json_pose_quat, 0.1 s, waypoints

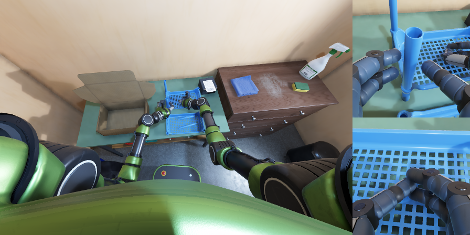R 673 -12 806, 71 25 -66, 33 -94 1, 0, tips 0 -3 144, 12 3 146, -12 3 143. L 563 102 906, 88 -8 -47, -9 -100 0, 24, tips 0 21 146, 12 -20 147, -12 -21 147. Base. Camera 91 4 1662, 44 3 -90, 7 -100 0
{"right": {"position": [0.673, -0.012, 0.806], "rotation": [0.067, -0.898, -0.156, -0.407], "gripper": 0.000, "thumb": [0.000, -0.003, 0.144], "index": [0.012, 0.003, 0.146], "middle": [-0.012, 0.003, 0.143]}, "left": {"position": [0.563, 0.102, 0.906], "rotation": [0.024, 0.856, -0.039, 0.516], "gripper": 0.024, "thumb": [0.000, 0.021, 0.146], "index": [0.012, -0.020, 0.147], "middle": [-0.012, -0.021, 0.147]}, "base": [0.000, 0.000, 0.000]}

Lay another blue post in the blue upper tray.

{"right": {"position": [0.669, -0.011, 0.794], "rotation": [0.067, -0.901, -0.156, -0.400], "index": [0.012, 0.002, 0.146], "middle": [-0.012, 0.005, 0.145]}, "left": {"position": [0.565, 0.102, 0.905], "rotation": [0.024, 0.856, -0.039, 0.515], "gripper": 0.017, "thumb": [0.000, 0.016, 0.146], "index": [0.012, -0.016, 0.147], "middle": [-0.012, -0.018, 0.147]}, "base": [0.000, 0.000, -0.001]}
